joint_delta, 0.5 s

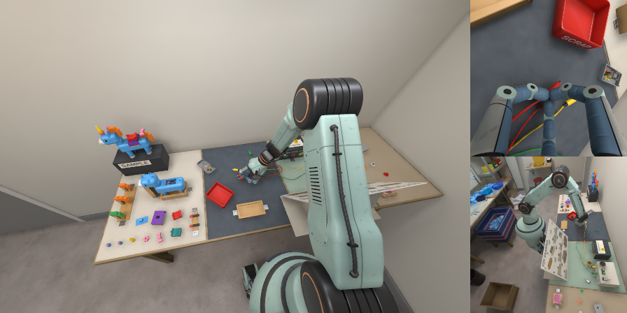R joints 8 45 109 56 39 -87, 455 65 34, 1 52 -86, 87 42 26, 5, tips 0 -8 132, 9 5 130, -12 8 132. Torso joints 305. Base. Camera 45 196 748, 61 -11 -78, -18 -98 0

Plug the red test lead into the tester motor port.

R588410610696470447495t500503499i498499500m504497498 B500500500
